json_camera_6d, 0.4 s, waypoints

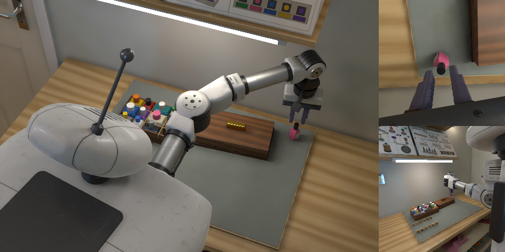R 334 -22 1627, -1 67 75, -98 -15 12, 25. Base. Camera 1303, 1 -66 -75
{"arm": {"position": [0.334, -0.022, 1.627], "rotation": [-0.192, 0.731, -0.655, -0.981, -0.151, 0.119], "gripper": 0.025}, "base": [0.000, 0.000, 0.000]}

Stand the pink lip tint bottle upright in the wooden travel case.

{"arm": {"position": [0.336, -0.003, 1.651], "rotation": [-0.202, 0.736, -0.646, -0.979, -0.156, 0.129], "gripper": 0.025}, "base": [0.000, 0.000, 0.000]}
